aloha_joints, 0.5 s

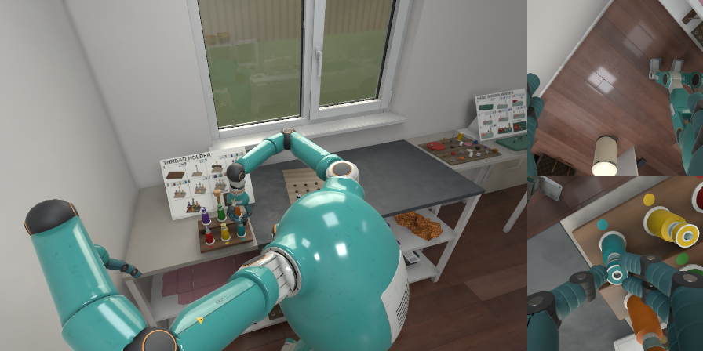R joints 106 50 -78 114 92 -83 60, 420 -55 119, 4 2 -100, 89 46 5, 10, tips 0 -15 145, 12 11 146, -12 13 147. L joints 67 128 -30 102 -55 104 -79, 316 484 357, 0 0 -100, 0 -100 0, 126, tips 0 75 145, 12 -74 147, -12 -74 147. Torso joints 436. Base. Camera -195 528 892, 52 -65 -56, -80 -60 -6
[1.169, 2.230, -0.529, 1.775, -0.965, 1.817, -1.380, 1.00, 0.000, 0.075, 0.145, 0.012, -0.074, 0.147, -0.012, -0.074, 0.147, 1.856, 0.874, -1.356, 1.995, 1.600, -1.457, 1.048, 0.08, 0.000, -0.015, 0.145, 0.012, 0.011, 0.146, -0.012, 0.013, 0.147, 0.436, 0.000, 0.000, 0.000]

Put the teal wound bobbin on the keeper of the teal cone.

[1.169, 2.229, -0.528, 1.775, -0.965, 1.817, -1.379, 1.00, 0.000, 0.075, 0.145, 0.012, -0.074, 0.147, -0.012, -0.074, 0.147, 1.839, 0.867, -1.367, 1.995, 1.577, -1.445, 1.051, 0.00, 0.000, -0.009, 0.143, 0.012, 0.008, 0.145, -0.012, 0.007, 0.145, 0.436, 0.000, 0.000, 0.000]
